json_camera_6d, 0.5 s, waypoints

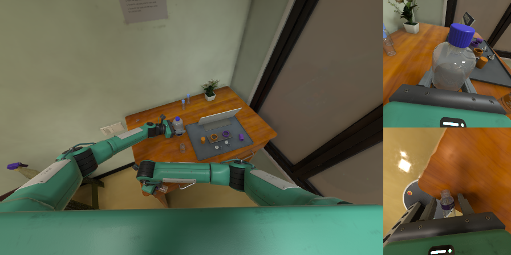R -178 305 730, 1 62 79, 34 -74 58, 54. L -66 1 924, 86 -6 51, 39 74 -56, 60. Base. Head -1 52. Camera 776, 0 -62 -79
{"right": {"position": [-0.178, 0.305, 0.730], "rotation": [-0.939, -0.268, 0.217, 0.344, -0.742, 0.576], "gripper": 0.054}, "left": {"position": [-0.066, 0.001, 0.924], "rotation": [0.341, -0.674, -0.655, 0.386, 0.736, -0.557], "gripper": 0.060}, "base": [0.000, 0.000, 0.000], "head": [-0.019, 0.903]}

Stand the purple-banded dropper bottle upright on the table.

{"right": {"position": [-0.177, 0.305, 0.730], "rotation": [-0.939, -0.268, 0.216, 0.344, -0.740, 0.578], "gripper": 0.044}, "left": {"position": [-0.066, 0.001, 0.924], "rotation": [0.341, -0.674, -0.655, 0.386, 0.736, -0.556], "gripper": 0.055}, "base": [0.000, 0.000, -0.001], "head": [-0.019, 0.902]}
